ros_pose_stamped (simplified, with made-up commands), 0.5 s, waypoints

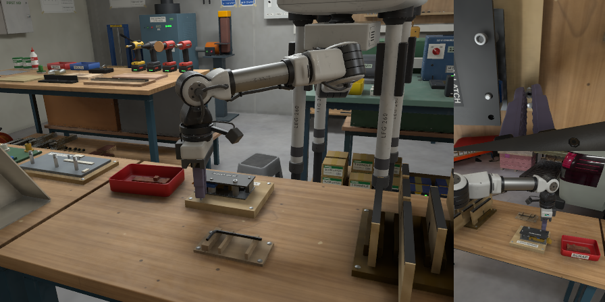R 858 -108 41, 0 0 -100, 93 38 0, 8. Base. Camera 1494 338 404, -81 -48 -33, -50 87 -4
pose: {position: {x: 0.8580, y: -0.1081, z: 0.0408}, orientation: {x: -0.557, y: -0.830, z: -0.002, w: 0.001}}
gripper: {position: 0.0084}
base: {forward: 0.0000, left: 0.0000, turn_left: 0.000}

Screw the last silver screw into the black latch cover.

pose: {position: {x: 0.8538, y: -0.1108, z: 0.0631}, orientation: {x: -0.565, y: -0.825, z: -0.002, w: 0.001}}
gripper: {position: 0.0000}
base: {forward: 0.0000, left: -0.0002, turn_left: 0.000}
